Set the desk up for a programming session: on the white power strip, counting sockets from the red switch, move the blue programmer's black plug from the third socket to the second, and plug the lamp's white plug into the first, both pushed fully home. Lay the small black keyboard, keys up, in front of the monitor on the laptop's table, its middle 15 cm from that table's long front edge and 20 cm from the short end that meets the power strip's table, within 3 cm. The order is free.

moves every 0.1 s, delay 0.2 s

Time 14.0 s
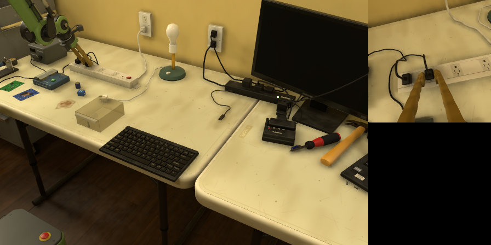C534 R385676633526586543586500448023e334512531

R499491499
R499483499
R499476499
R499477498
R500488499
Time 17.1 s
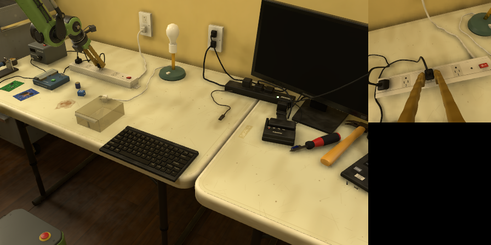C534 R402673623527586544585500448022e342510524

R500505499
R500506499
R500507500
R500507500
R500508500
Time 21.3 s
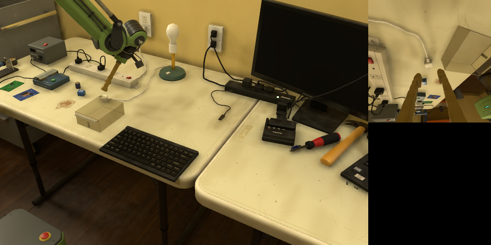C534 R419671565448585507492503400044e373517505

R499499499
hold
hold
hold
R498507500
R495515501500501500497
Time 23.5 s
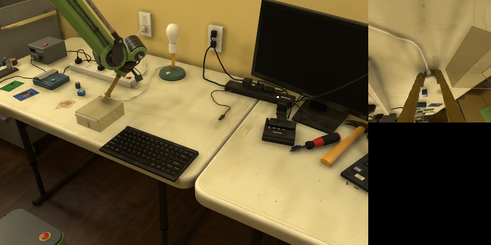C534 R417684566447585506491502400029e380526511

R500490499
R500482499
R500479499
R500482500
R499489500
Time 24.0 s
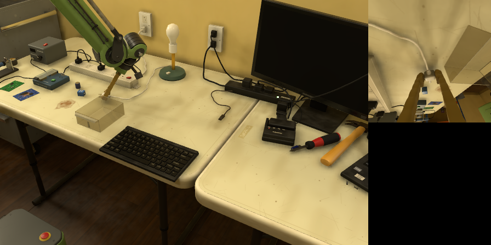C534 R417680566447585506491501400028e378523509

R499496499
hold
hold
R500496504499501495500
R499493509497503489500
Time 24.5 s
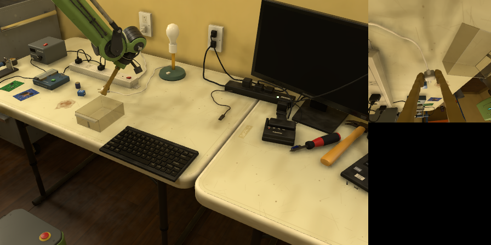C534 R417676566447585506491502400028e375521508

R498489515495504483500
R499487519493505478500
R499486522492506475500
R498485523493506474500
R499486523493506474500
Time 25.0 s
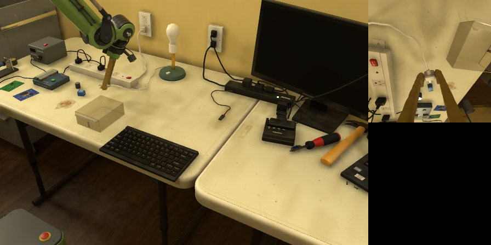C534 R417672572468595501485496401028e364512509

R499488522493506473500
R499490522493506473500
R498492522492506474500
R498495523492506474500
R498497523492506474500
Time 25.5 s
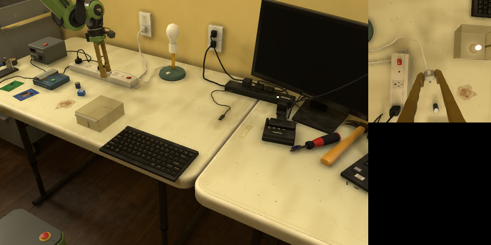C534 R417666585516598486470491405028e346506515

R498497522492506474500
R498499522492506475500
R498500522492506476500
R497500520493506477500
R497500515495505482500
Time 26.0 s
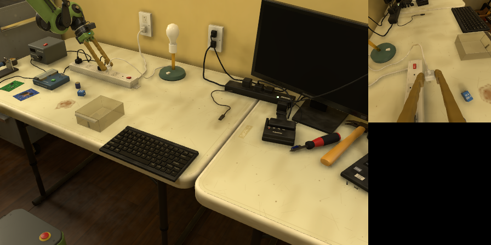C534 R416664597556576467456495411028e338516534

R498499510496503487500
R499498504
R499499501499500498500
hold
hold
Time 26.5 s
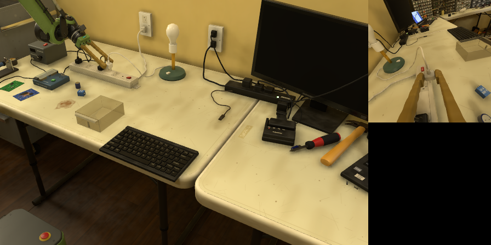C534 R415665605572553456448500414028e335529549

hold
hold
hold
hold
hold
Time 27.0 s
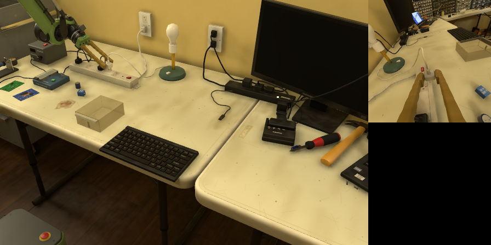C534 R415665605573553456449500414028e335529549

R503502505
R506505510500500499500
R507508513500500498500
R506509513
R504509509
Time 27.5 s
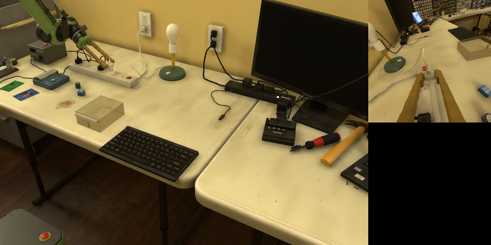C534 R417666607573553456448500414028e336531550

R502509503
R500505500
hold
hold
hold
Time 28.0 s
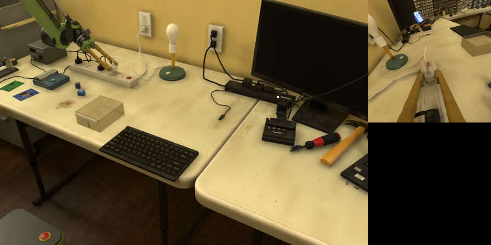C534 R419671611574551456448501414028e337537554

R500501499
R499503499
R499503500
R499502500
R500502500500500500500
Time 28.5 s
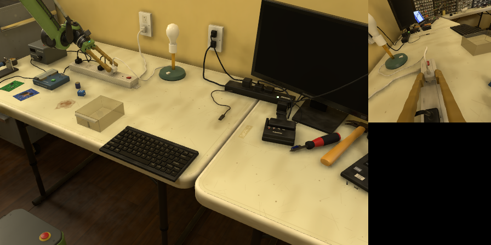C534 R419672611574551456449501414028e337537555

hold
hold
R500501499
R500504499
R500505499
R500505499
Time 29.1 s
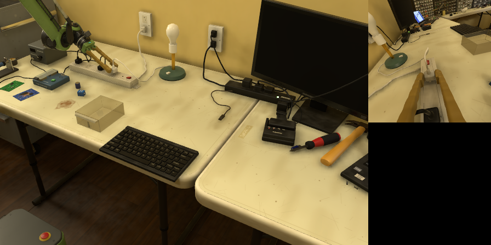C534 R419674611574551456449501414028e338539555

R500505499
R500505499
R500505499
R501506499
R501507499
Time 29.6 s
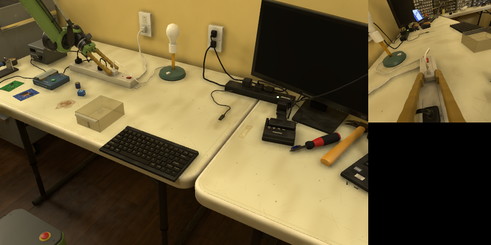C534 R419676611573552456448501415028e338541557

hold
hold
R500502499
R500499500
R500498500
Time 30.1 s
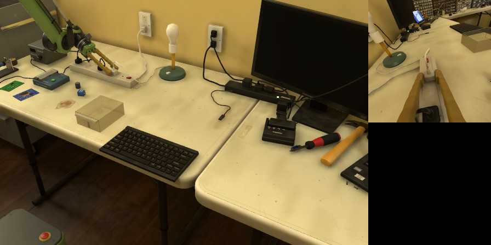C534 R419676611574551455448501415028e338541557

hold
hold
R500499499500500500500
hold
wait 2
R500499499500500500517
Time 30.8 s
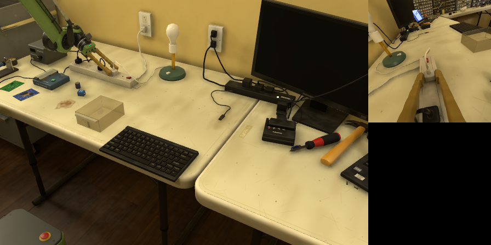C534 R419676611573552455448500415028e338541557

R500499499500499499500
R500499500
hold
hold
hold
hold
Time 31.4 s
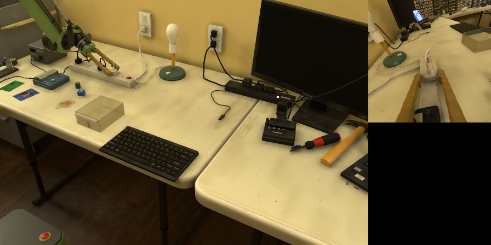C534 R419676611574551456448501414046e338541557

hold
R493490502
R488479506
R487466506
R492457503501500500500
R504457490504498502500
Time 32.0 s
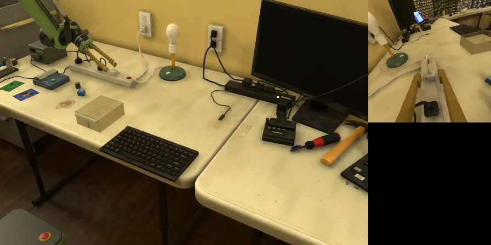C534 R416672613574551456448501414046e336538555

R517464477508497504500
R529477464511496505500
R535489457513495506500
R537495453515495506500
R535495452516495506500
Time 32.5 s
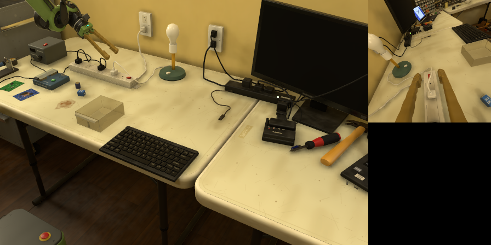C534 R422653605572560465451507413046e335518537

R533494451516495506500
R532494449516495505500
R529494448515494504500
R528494448516494503500
R526494449516495503500
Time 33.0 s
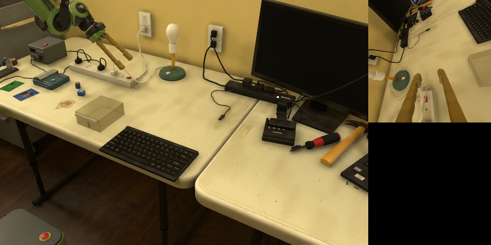C534 R442651575566575494458531415046e341502510

R524494451515496502500
R521494451514496501500
R519495451514496501500
R518495452514496501500
R516495452514496501500
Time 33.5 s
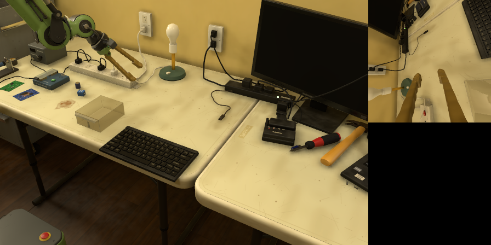C534 R455648547562575523464553423046e344494487

R515494452514496500497
R513494452514496499500
R512495452514496499500
R511494451514496499500
R510494451513495498500
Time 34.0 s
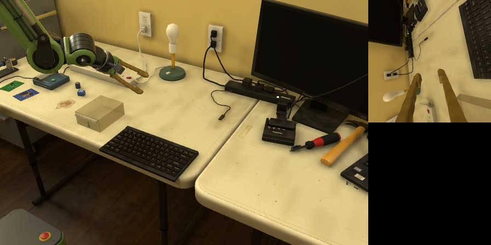C534 R463645524559567545469571436046e350494471

R508494451513495498500
R507494449514496498500
R506494448515496497500
R505494447515495496500
R503494444516495496500
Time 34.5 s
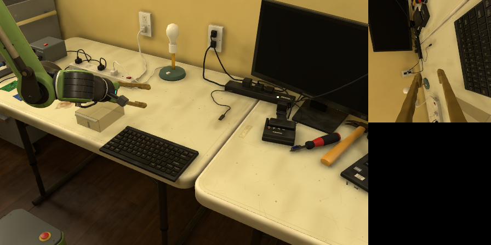C534 R467641493557546568479588458043e363499454

R501493442516495495500
R499493441516494494500
R498493444516494494500
R498494448515495494500
R497495461511496495500
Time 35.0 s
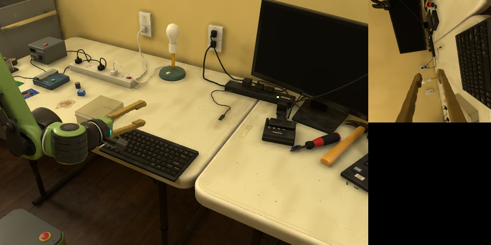C534 R467637462553517583492599485043e376513428

R498497473508497497500
R499498487505498498500
R500499496
R499499500500499500500
hold
